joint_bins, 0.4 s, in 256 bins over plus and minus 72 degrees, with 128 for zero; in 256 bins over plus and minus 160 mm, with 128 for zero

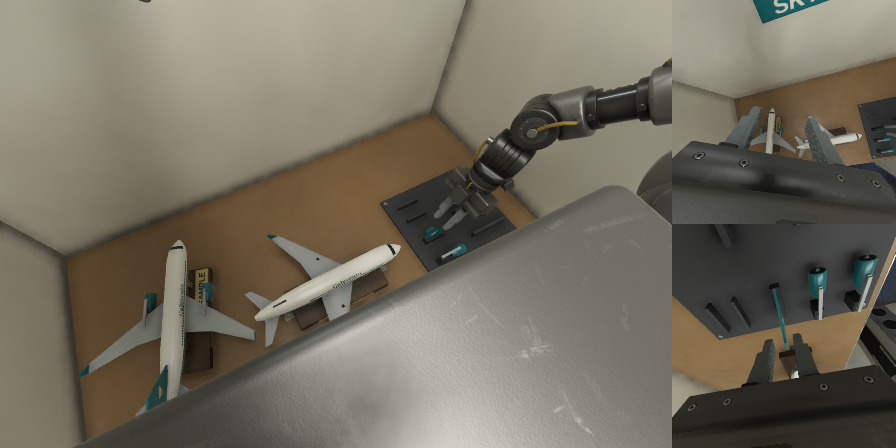R joints 79 74 -124 105 -37 8 -156, 343 -432 104, -1 40 -92, -100 -3 -1, 26. L joints 151 1 -106 100 -72 28 -18, 485 17 638, 50 5 -87, -37 -89 -26, 62. Torso joints 946. Base. Head -26 61. Camera 109 -29 766, 44 -21 -87, -44 -90 0

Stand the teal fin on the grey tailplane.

118 122 127 119 137 130 126 59 128 128 128 128 128 128 128 144 128 128 128 128 128 128
